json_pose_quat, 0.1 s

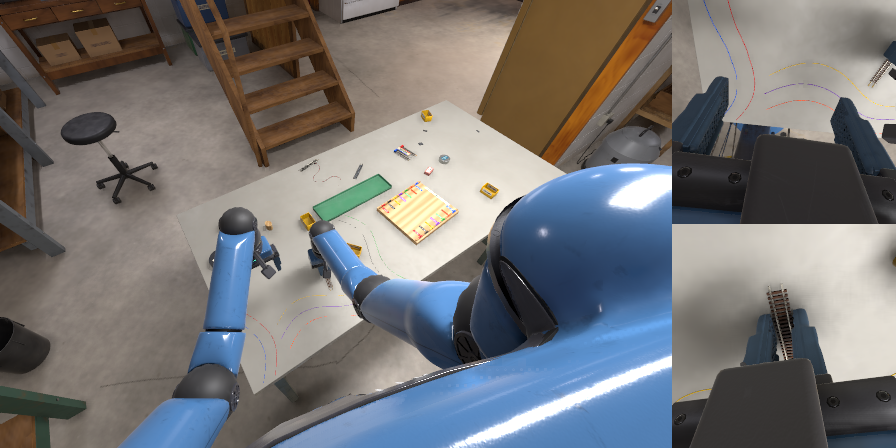R 546 -257 12, 0 0 -100, -20 -98 0, 18. L 530 -51 212, 0 0 -100, 0 -100 0, 94. Base. Camera 94 -38 943, 52 -31 -80, -51 -86 0
{"right": {"position": [0.546, -0.257, 0.012], "rotation": [0.000, -0.995, 0.098, 0.001], "gripper": 0.018}, "left": {"position": [0.530, -0.051, 0.212], "rotation": [0.000, -1.000, 0.000, 0.000], "gripper": 0.094}, "base": [0.000, 0.000, 0.000]}

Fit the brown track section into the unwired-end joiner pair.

{"right": {"position": [0.547, -0.257, 0.012], "rotation": [0.000, -0.995, 0.099, 0.002], "gripper": 0.009}}
